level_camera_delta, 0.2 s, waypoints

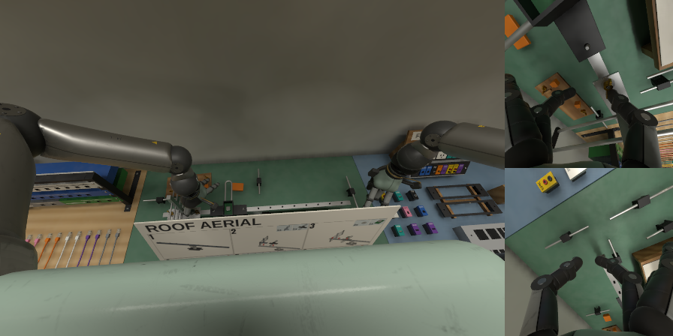R 451 661 301, 0 100 0, -32 0 -95, 18, tips 0 -19 145, 23 102 129, 0 17 147, -23 101 131. L -215 710 272, -10 99 11, -49 5 -87, 47, tips 0 37 146, 23 -102 129, 0 -28 147, -23 -99 133. Base. Camera 846, 0 85 52, 100 0 0

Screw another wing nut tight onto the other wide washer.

R501501502500500500501t500500500i500500500m500500500r500503497 L505498514503500499484t500463488i500501501m500500500r500497497 B500500500
